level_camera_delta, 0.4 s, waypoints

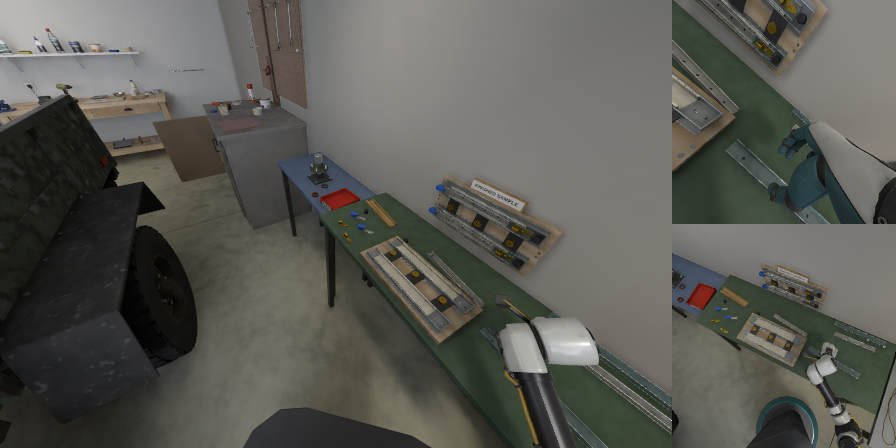R 478 607 244, 0 100 0, 83 0 56, 43, tips 15 18 124, 23 76 125, 6 76 125, -10 40 66, -22 39 60. Base. Camera 698, 0 64 77, 100 0 0

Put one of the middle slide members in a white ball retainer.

R501500500500500500499t500500500i500500501m500500500l500500500 B504501422
